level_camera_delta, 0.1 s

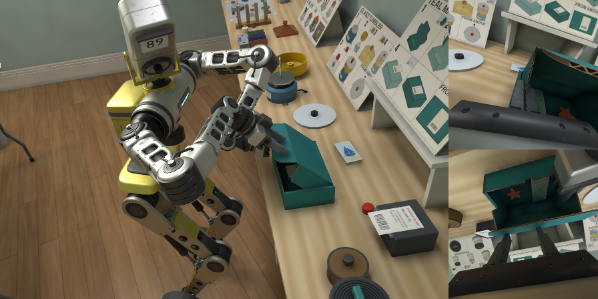R 75 696 884, 71 70 4, -6 0 100, 52. L 105 796 1021, 97 24 10, 12 -5 -99, 2. Base. Camera 889, -8 61 79, 99 14 0

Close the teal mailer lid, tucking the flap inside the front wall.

R503542500500500502500 L501499499500500503498 B500500500
